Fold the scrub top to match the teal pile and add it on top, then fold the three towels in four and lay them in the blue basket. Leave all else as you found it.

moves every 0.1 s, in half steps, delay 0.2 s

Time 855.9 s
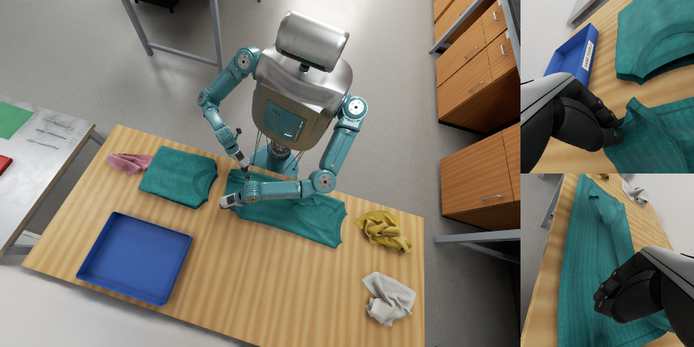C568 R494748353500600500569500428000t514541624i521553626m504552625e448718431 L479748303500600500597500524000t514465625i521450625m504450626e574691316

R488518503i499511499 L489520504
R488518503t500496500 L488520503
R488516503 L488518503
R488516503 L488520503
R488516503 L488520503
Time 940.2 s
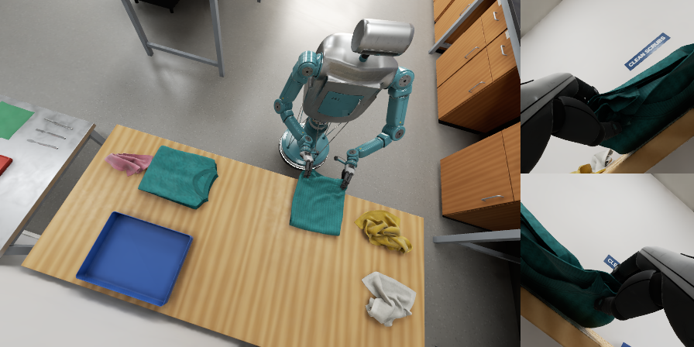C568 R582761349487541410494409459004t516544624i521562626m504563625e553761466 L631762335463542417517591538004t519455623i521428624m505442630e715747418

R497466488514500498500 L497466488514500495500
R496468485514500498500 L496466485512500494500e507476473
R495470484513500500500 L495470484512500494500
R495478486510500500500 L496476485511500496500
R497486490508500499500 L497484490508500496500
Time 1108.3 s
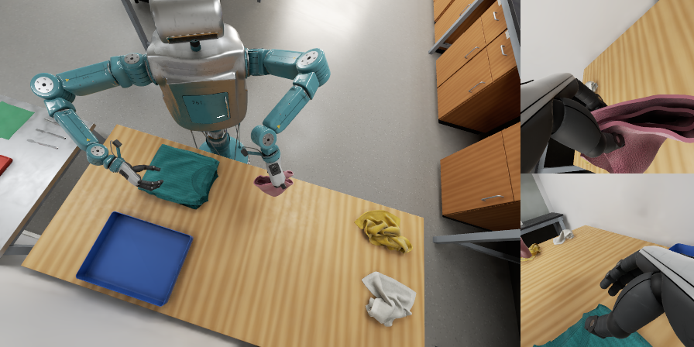C568 R404713325577558527533500406043t515518625i521576626m504576625e319664388 L531692315529595510468500595009t514470625i521445626m504446627e551624390

L551500518501490498500 B494496478
L550500517501490498500 B494496478
L548498516500490500500 B494497479
L546498515500492500500 B494497480
L546500515500492500500e522502524 B494497481
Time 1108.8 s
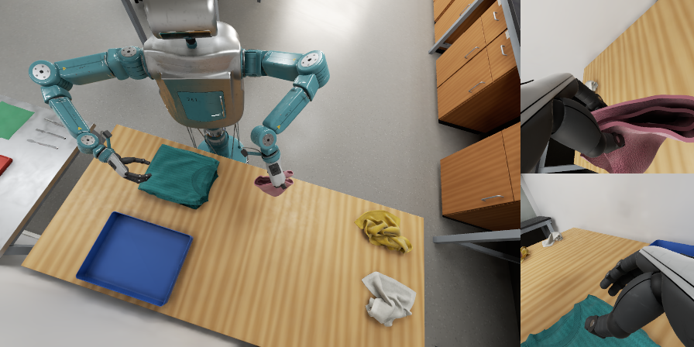C568 R391713332579558520524500403043t515518625i521576626m504576625e312664403 L531692315529595510467500594009t514470625i521445626m504446627e552625390

L544500515500492500500e519502522 B494496481
R500500500 L539500514500492500500e519502522 B495497482
L538500513500494500500 B495497483
L539500511500494500500 B495497484
L536500512500494500500 B496497485
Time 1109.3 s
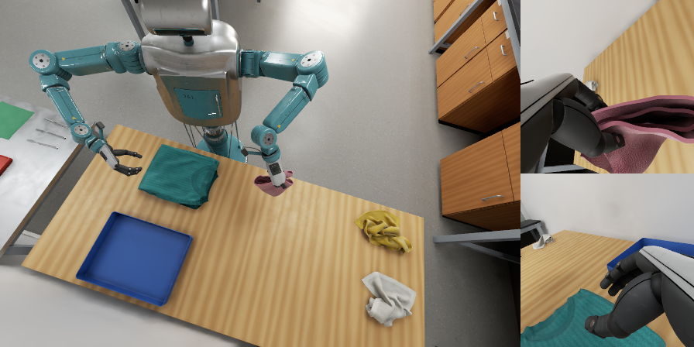C568 R381713339580558514517500401043t515518625i521576626m504576625e307664416 L531692315529595510467500594009t514470625i521445626m504446627e552627390

L530498510501494498500 B496498486
L528500509501494498500 B496498488
L528502509500494500500 B497498489
L524500508500496500500 B497498490
L520500507500496500500 B497498491
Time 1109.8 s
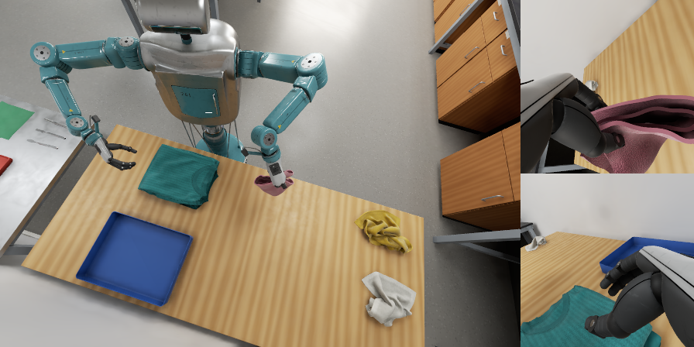C568 R374713345581558510512500401043t515518625i521576626m504576625e304664426 L532692315529595510467500594009t514470625i521445626m504446627e552629391

L518500506 B498499492
L516500505500498500500 B498499493
L513500502500498500500 B498499494
L508500503500498500500 B499499496
L503498502 B499500498
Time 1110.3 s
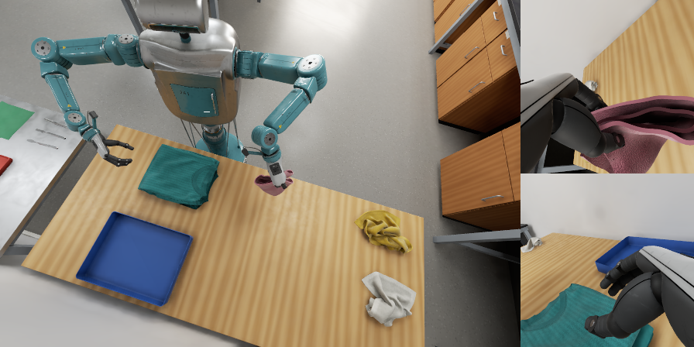C568 R370713348581558507509500400043t515518625i521576626m504576625e302664432 L532692315529595510467500594009t514470625i521445626m504446627e553630391

L503500500
hold
L502500501
hold
hold
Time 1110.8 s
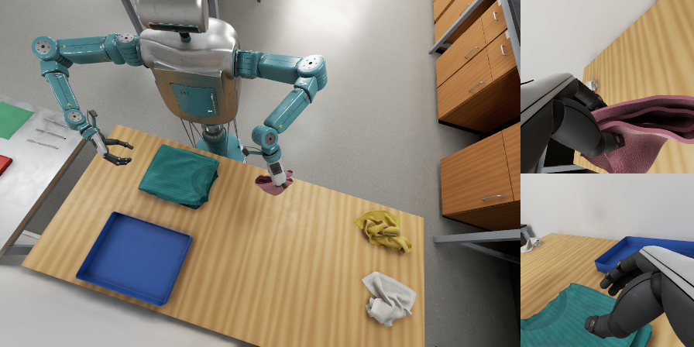C568 R370713349581558507508500400043t515518625i521576626m504576625e302664434 L532692315529595510467500594009t514470625i521445626m504446627e553631392

hold
hold
B501498494
B503495483
B505491471
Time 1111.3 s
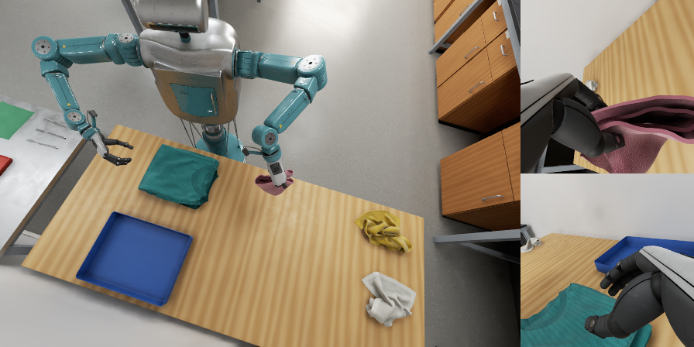C568 R369713349581558506508500400043t515518625i521576626m504576625e302664434 L532692315529595510467500595009t514470625i521445626m504446627e553631392

B507488461
B509485451
B511482443
B511480436
B512478430
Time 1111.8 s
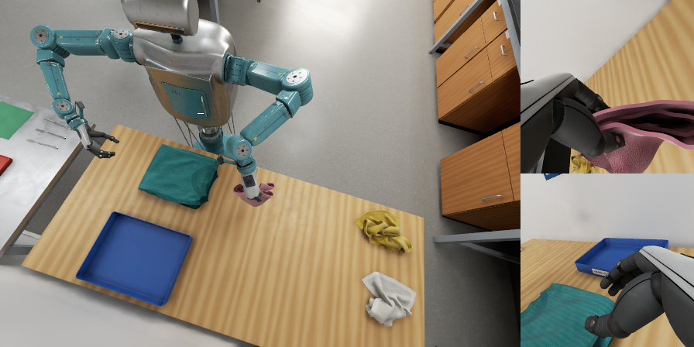C568 R348713358581558494493500400043t515518625i521576626m504576625e295664448 L504692300530595506481500598009t515470625i521445626m504446627e539631376

B512477427
B513476425
B513477426
B512478428
B511479432
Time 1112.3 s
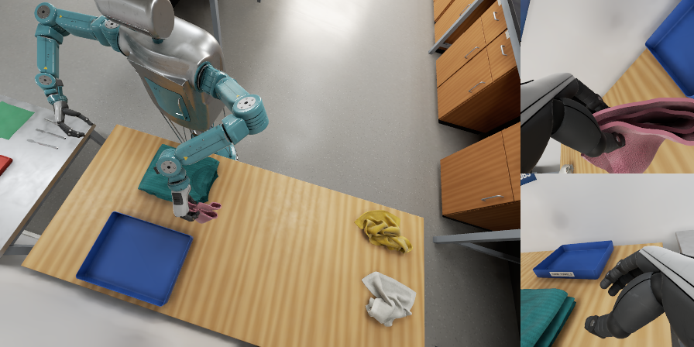C568 R312713381577558472466500406043t515518625i521576626m504576625e286664482 L446692283531595498509500600009t515470625i521445626m504446627e501631346

B511480438
B510483445
B508486454
B506489464
B504492475
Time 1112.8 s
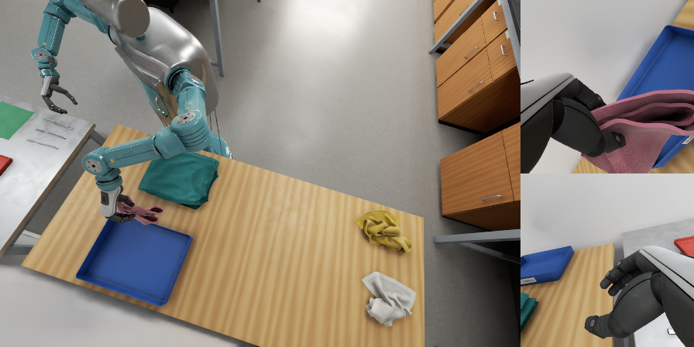C568 R287713410568558454444500417043t515518625i521576626m504576625e287664515 L393692282529595490533500594009t515470625i521445626m504446627e460631329

B503496486
hold
hold
hold
hold
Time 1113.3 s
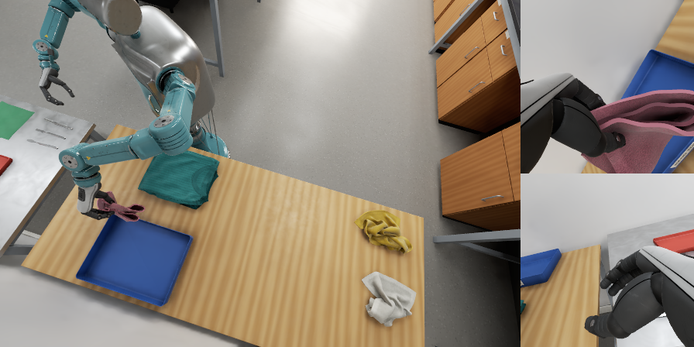C568 R282713418565558450439500421043t515518625i521576626m504576625e289664526 L379692284529595488539500592009t516470625i521445626m504446627e446631326

hold
hold
hold
hold
hold
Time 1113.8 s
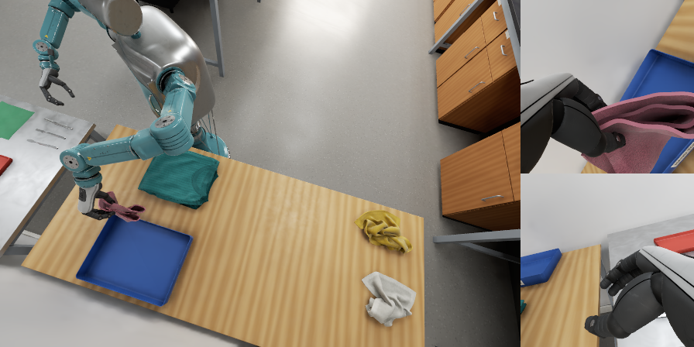C568 R282713418565558450439500421043t515518625i521576626m504576625e289664526 L379692284528595488539500592009t516470625i521445626m504446627e446631326

hold
hold
hold
hold
hold
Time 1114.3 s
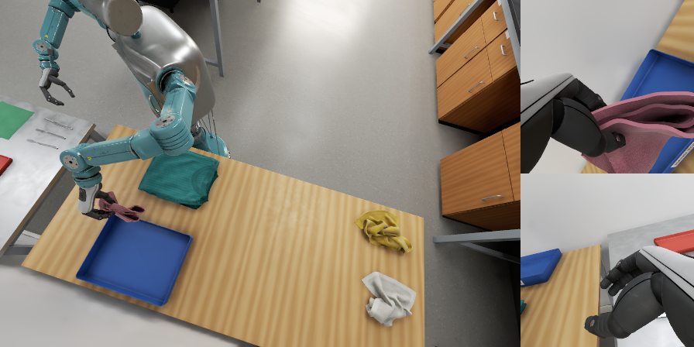C568 R282713418565558450439500421043t515518625i521576626m504576625e289664526 L379692284528595488539500592009t516470625i521445626m504446627e446631326

hold
hold
hold
L494500491500502500500
L489502482499504502500e495512494
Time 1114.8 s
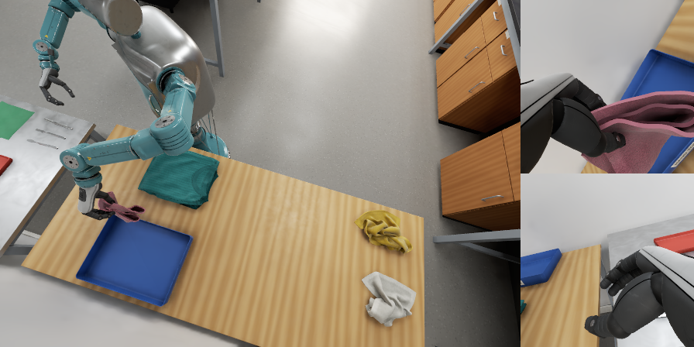C568 R282713418565558450439500421043t515518625i521576626m504576625e289664526 L379692284528595488539500592009t516470625i521445626m504446627e446631326

L483504472497508500500e493522490
L479506465497510500500e490526487
L477506461498510503500e487526488
L477508461498510503500e487528488
L477512461496512502500e487530488
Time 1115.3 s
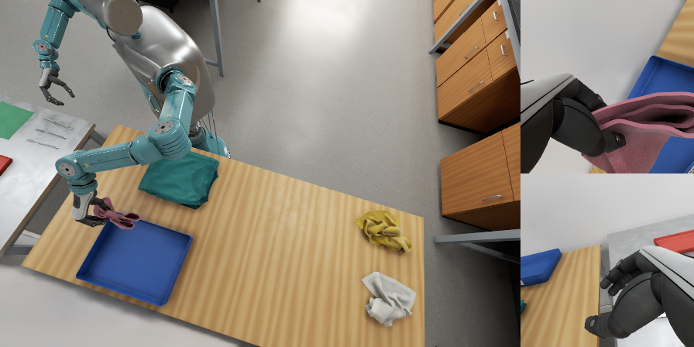C568 R282713418565558450439500421043t515518625i521576626m504576625e289664526 L375693277527595485545501589009t516470625i521445626m504446627e444635324

L477512461496512502500e487526490
L477514463496512502500e484524491
L477516463496512502500e483522492
L477518463496512502500e484516495
L477520463496512502500e479516495
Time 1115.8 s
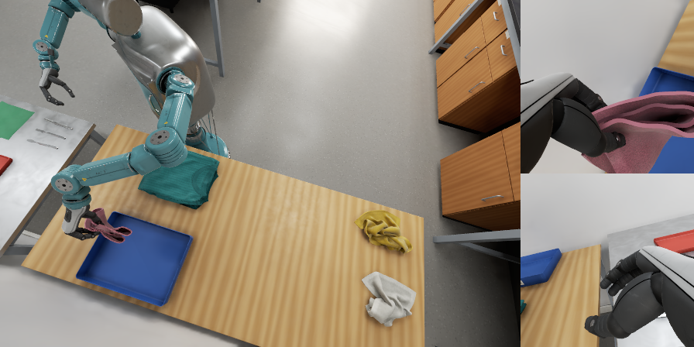C568 R282713418565558450439500421043t515518625i521576626m504576625e289664526 L368696266524595480554504584009t516470625i521445626m504446627e439642321

L479518465496512502500e476512495
L479522465498512503500
L478522466498512503500
L479524467496512502500
L479524467496512502500
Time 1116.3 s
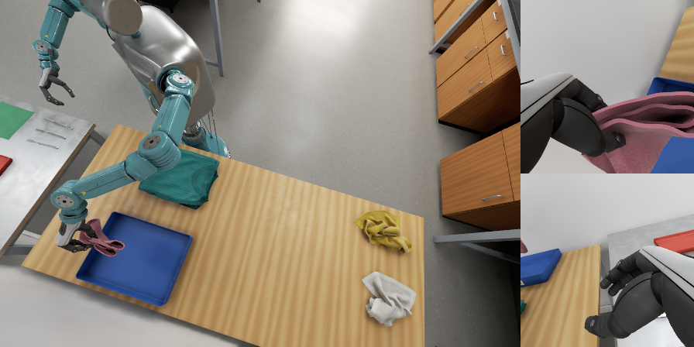C568 R282713418565558450439500421043t515518625i521576626m504576625e289664526 L362702256520595476563507578009t516470625i521445626m504446627e433646320

L481526466498510503500
L481528468498510503500
L481530471496510502500
L481532471496508502500
L483534472498508503500
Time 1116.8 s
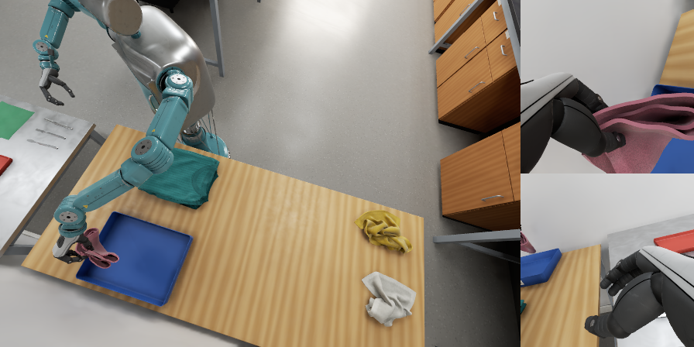C568 R282713418565558450439500421043t515518625i521576626m504576625e289664526 L357709247515595472570510571009t516470625i521445626m504446627e425652319

L485538476498510503500
L487540480498510503500
L492544487498508503500
L498546493496506502500
L501546498
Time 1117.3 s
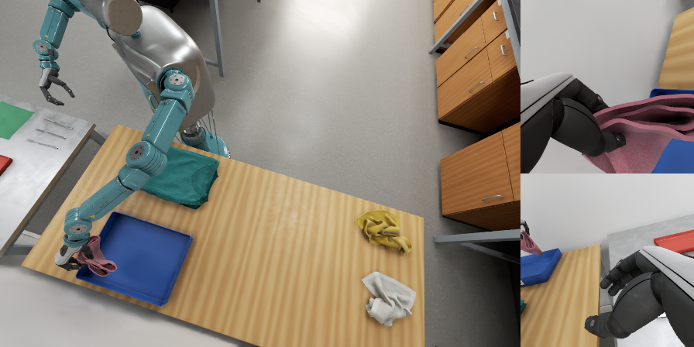C568 R282713418565558450439500421043t515518625i521576626m504576625e289664526 L352719241511594469575513565009t516470625i521445626m504446627e417661320

L505546504499502502500e500516500
L507546508498502503500
L511544508
L518542513499500502500
L522538517498500503500
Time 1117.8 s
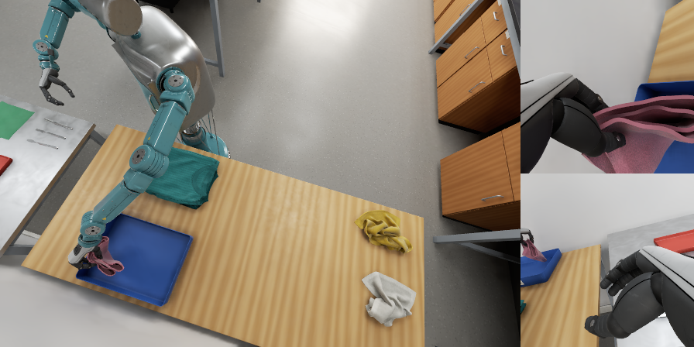C568 R282713418565558450439500421043t515518625i521576626m504576625e289664526 L353732241508594466577516562009t516470625i521445626m504446627e416667320

L526532522
L529528524499500502500
L525522521499500502500
L518514516
L508506509
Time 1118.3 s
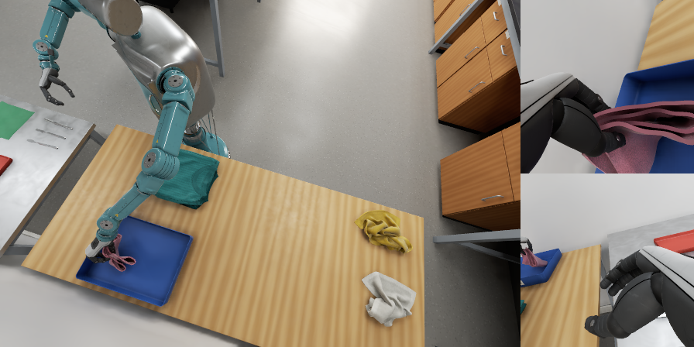C568 R282713418565558450439500421043t515518625i521576626m504576625e289664526 L360741246506593465576518562009t516470625i521445626m504446627e425669319

hold
hold
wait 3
L505504504499500502500
L511508508498500503500
L518516513496500505500
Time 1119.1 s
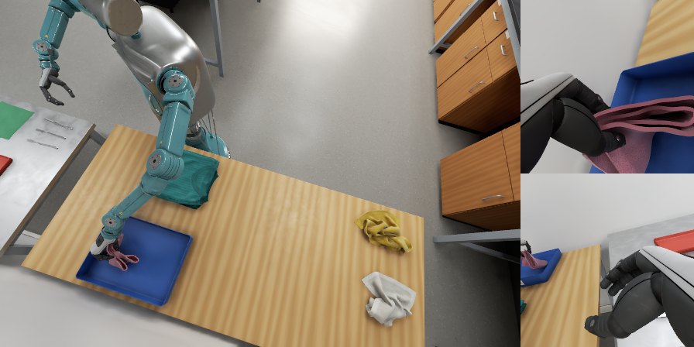C568 R282713418565558450439500421043t515518625i521576626m504576625e289664526 L361742248506593465576518562009t516470625i521445626m504446627e429670319

L518520516495500506500
L521522515495500506500
L521522515496500505500
L520522517496500505500
L518522516495500506500
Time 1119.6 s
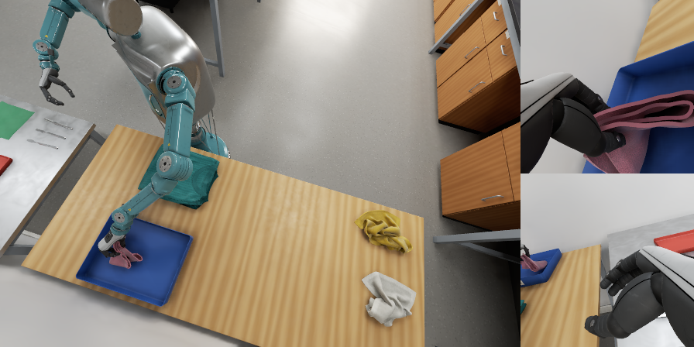C568 R282713418565558450439500421043t515518625i521576626m504576625e289664526 L365746251502592462575524561009t516470625i521445626m504446627e437674319

L519522514495502506500
L519522514497502508500
L521524515497502510500
L518526516497502510500e524518511
L519524514498502509500
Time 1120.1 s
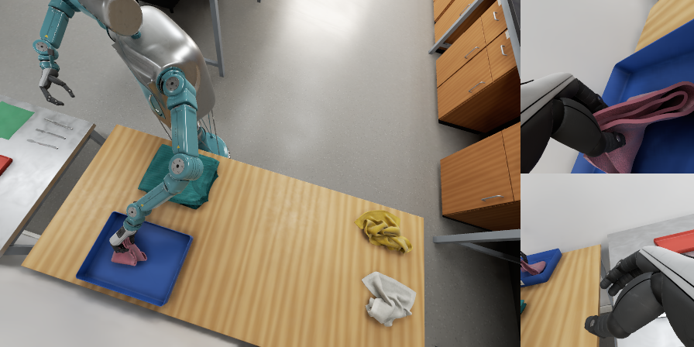C568 R282713418565558450439500421043t515518625i521576626m504576625e289664526 L371752255497591458574530560009t516470625i521445626m504446627e445679321

L518524513498502509500
L519526514497502510500
L518526513497502510500
L514520511497500508500
L510514507498500506500
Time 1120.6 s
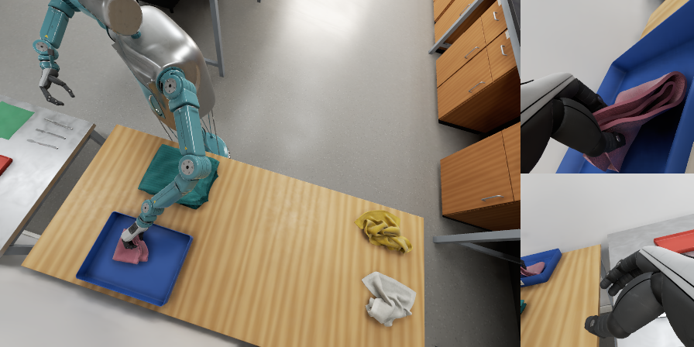C568 R282713418565558450439500421043t515518625i521576626m504576625e289664526 L375759259487589457572538558009t516470625i521445626m504446627e451685324

L505508504
hold
hold
hold
L500498500501500498500i500502499m500501498
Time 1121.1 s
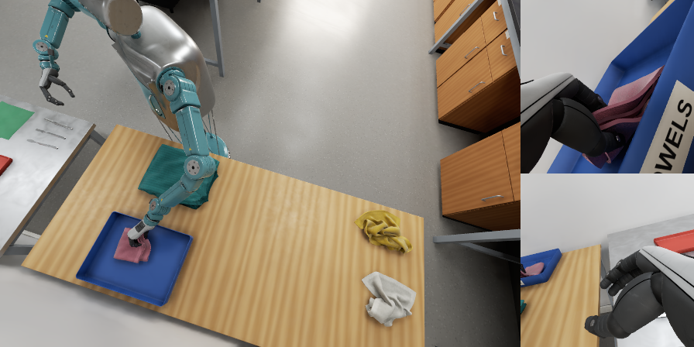C568 R282713418565558450439500421043t515518625i521576626m504576625e289664526 L378762261483588456570542557009t516470625i521445626m504446627e454689327

Lt499499500i500497500m500496499
L500498500502500497500t499502499i500491499m500489499
L500498500502500497500t499503499i500489499m501489499
L498496499502500497500t500503499i500491499m501490499
L500498500502500497500t500502500i500495500m500496500
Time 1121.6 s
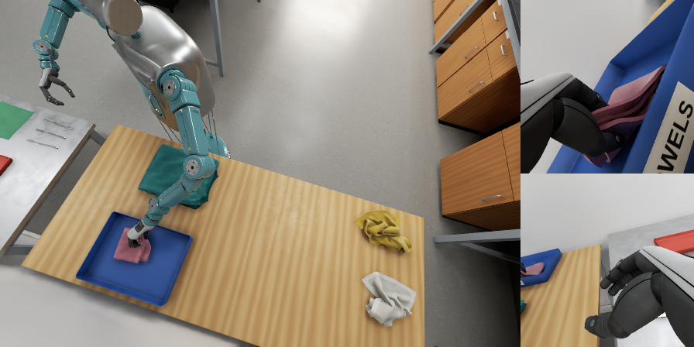C568 R282713418565558450439500421043t515518625i521576626m504576625e289664526 L378762261485589457571540558016t515470625i521440626m504440626e453688326

L500498500502500497500i500499500
hold
L500500500501500498500i500501500
hold
hold
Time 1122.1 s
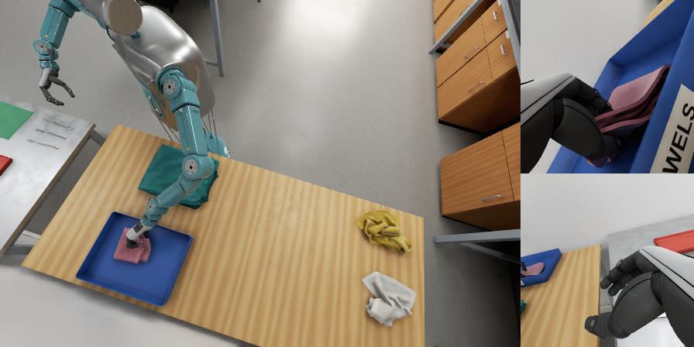C568 R282713418565558450439500421043t515518625i521576626m504576625e289664526 L378762261487590458572538559025t515473624i521433625m504433625e453687325

hold
L504498501502500497500
L510496503508500493500
L518494506512502491500
L524492508516502489500
L527490507516502489500
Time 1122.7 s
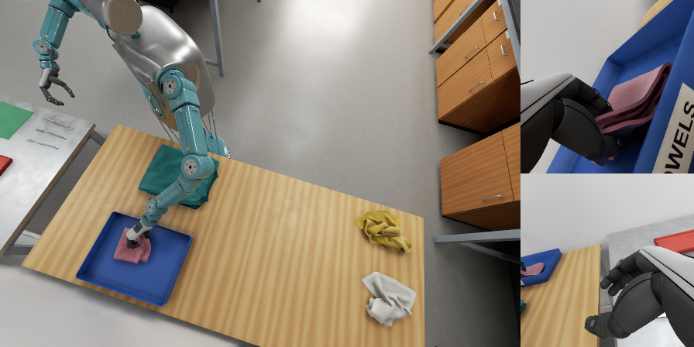C568 R282713418565558450439500421043t515518625i521576626m504576625e289664526 L379761261489591461573534560024t515473624i521434625m504433625e453684325

L528488506514502491500
L528490506515502494500
L528488506512500497500
L525486506512500497500
L521484505512502497500
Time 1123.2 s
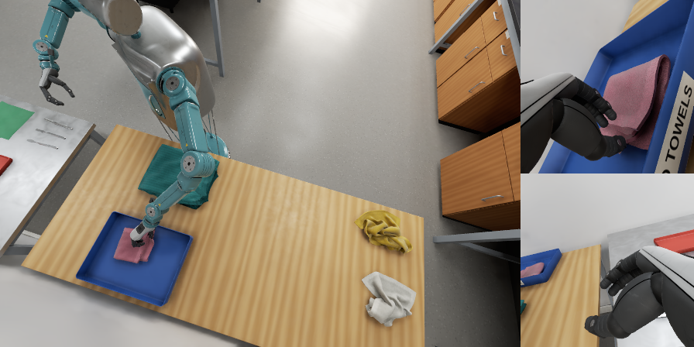C568 R282713418565558450439500421043t515518625i521576626m504576625e289664526 L386759263497596473576520562024t515473624i521434625m504433625e455675323

L518478503511502498500
L516474505507500500500
L514472505504500501500e519484504
L509472504506500499500e520488507
L508472503506500499500e517486508
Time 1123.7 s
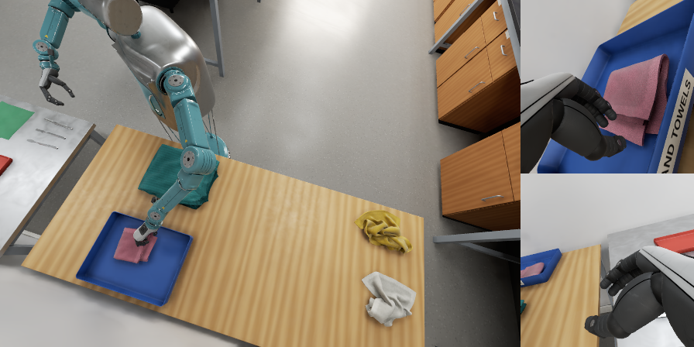C568 R282713418565558450439500421043t515518625i521576626m504576625e289664526 L392753265498598483577513563024t515473624i521434625m504433625e458666323

L505470504e517488508
L505472504503500500500e520498507
L504470501504500501500e518498509
L503470500504500501500e518502509
L503470500503500500500e514500508
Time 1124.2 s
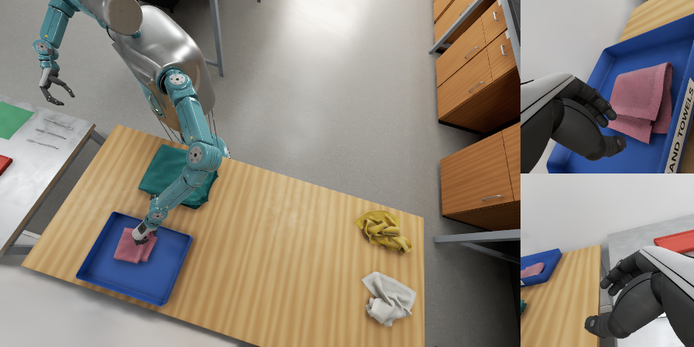C568 R282713418565558450439500421043t515518625i521576626m504576625e289664526 L394746266498599486577511563024t515473624i521434625m504433625e463664325

L502478501
L500482500503500500500
L500492500
hold
hold
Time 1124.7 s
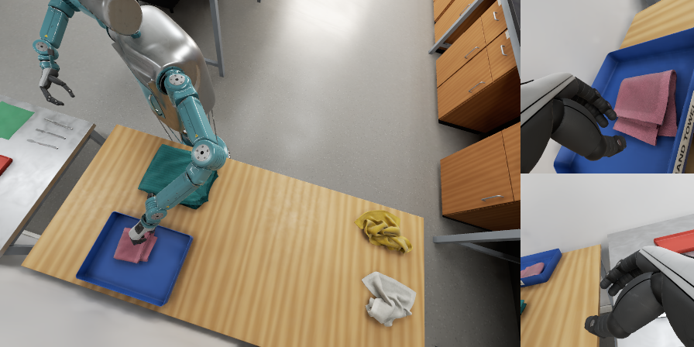C568 R282713418565558450439500421043t515518625i521576626m504576625e289664526 L394739266498599489577509563024t515473624i521434625m504433625e466663326

L497486510502502501500t500506500i500494500m500494500
L494470525504504501500t500510500i500490500m500490500
L486454542506506502500
L481446556509506502500
L474456565509506502500
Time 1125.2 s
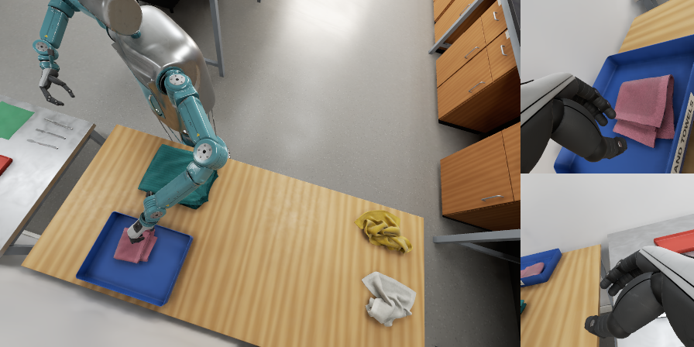C568 R282713418565558450439500421043t515518625i521576626m504576625e289664526 L394735269497600491578508562033t515477624i521429625m504429625e468663327

L466472572507508500500
L460488575506508499500
L456496577503508500500
L454502575501508498500
L451502573501506498500
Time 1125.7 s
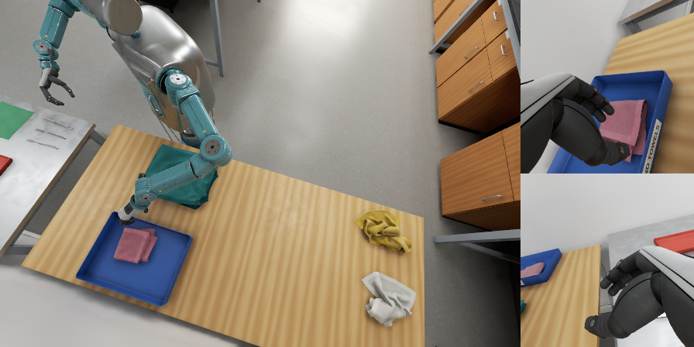C568 R282713418565558450439500421043t515518625i521576626m504576625e289664526 L386726287496600497582505557044t515483624i521424625m504423625e472662330

L446500572501506498500
L446500572501506498500e459486477
L445500571501506498500e452486477
L443498567501506498500e445490477
L441502566503506500500
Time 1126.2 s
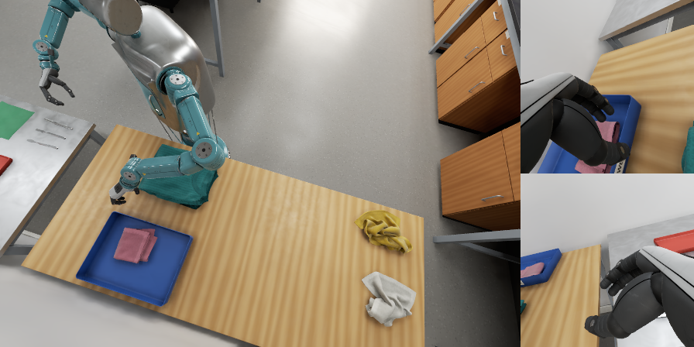C568 R282713418565558450439500421043t515518625i521576626m504576625e289664526 L372726307498600498585503552044t515483624i521424625m504423625e465661326

L440502565503506500500
L438500564501506498500
L435500564501506498500
L436500562501506498500e413494490
L435500561501506498500e409490495
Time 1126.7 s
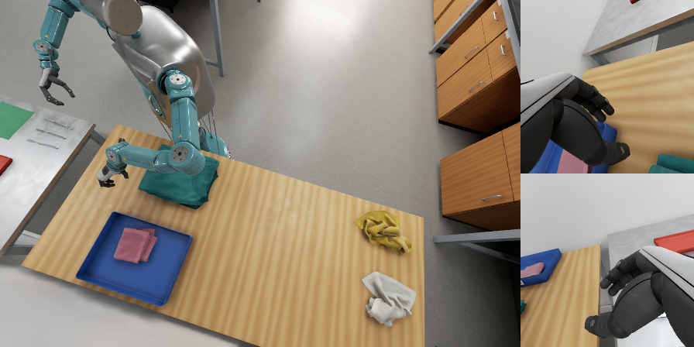C568 R282713418565558450439500421043t515518625i521576626m504576625e289664526 L356726325499600499588501548044t515483624i521424625m504423625e447659320

L433498560500506500500e414492498
L434500556500506500500e414500506
L447500545e432500507
L462500531502502501500
L481500516
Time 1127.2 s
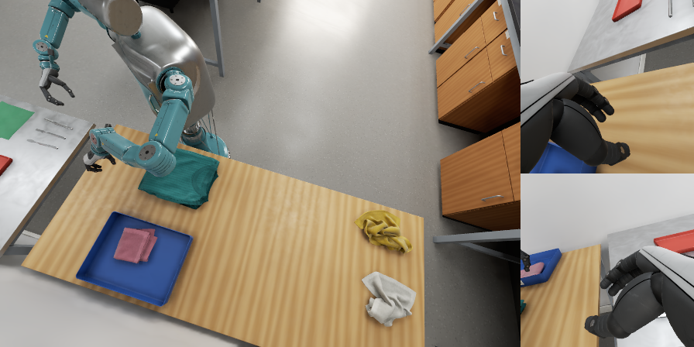C568 R282713418565558450439500421043t515518625i521576626m504576625e289664526 L338726342500600500590500543044t515483624i521424625m504423625e423658319

L494500505
hold
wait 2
R500498497499500502500
R497492488495500506500
R493486475490500510500
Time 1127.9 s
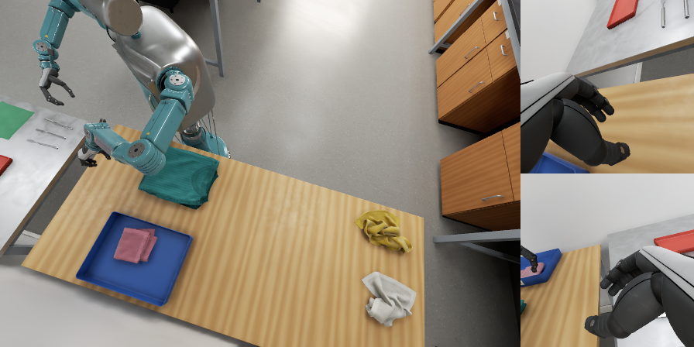C568 R282713418565558450439500421043t515518625i521576626m504576625e289664526 L333726346500600500591500542044t515483624i521424625m504423625e417658320

R491480461485502516500
R487472450481504523500
R484468441478506526500
R482466434477508531500
R481464428479512535500
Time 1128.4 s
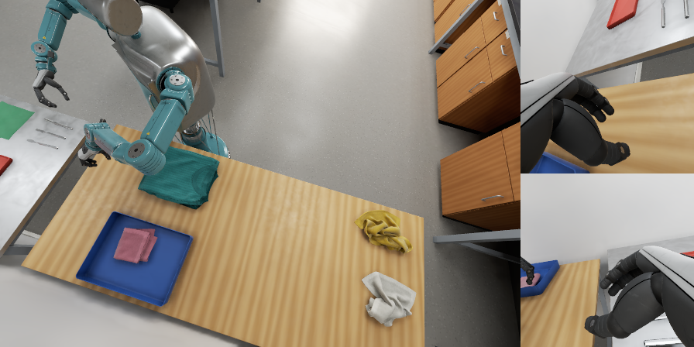C568 R279708410557560443439484423043t515518625i521576626m504576625e286665522 L333726346500600500591500542044t515483624i521424625m504423625e417658320

R479466427482516534500
R478472429487520535500e480516453
R477484433494524535500e483526450
R482498440505524534500e485532446
R488508449513522530500e488534446
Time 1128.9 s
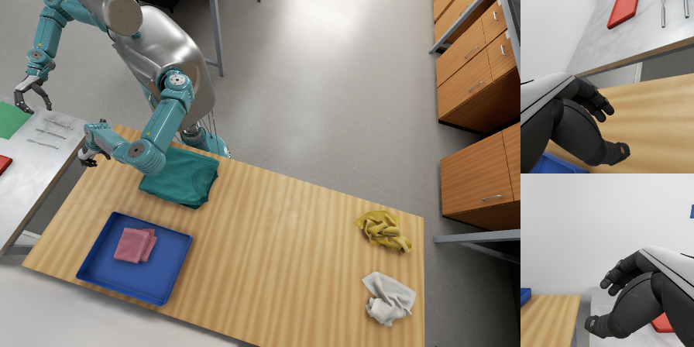C568 R273699390530562427440452435043t515518625i521576626m504576625e281668511 L333726346500600500591500542044t515483624i521424625m504423625e417658320

R495522459524520525500e492536447
R505536469532516521500e495540446
R518546479540510517500e499542447
R530554490545502513500e503544452
R540554500547492510500e506542455
